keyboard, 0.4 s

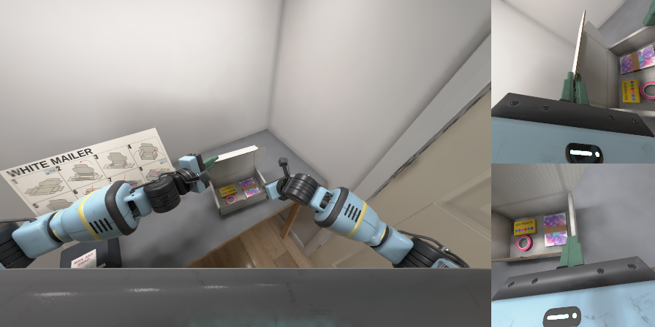R 92 538 384, -31 74 60, 89 0 46, 0. L -107 410 398, 48 26 83, 17 91 -38, 2. Base. Head 0 47. Camera 619, 0 73 68, 100 0 0

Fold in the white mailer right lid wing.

L> d1 f14 s2 i24 j10 x2
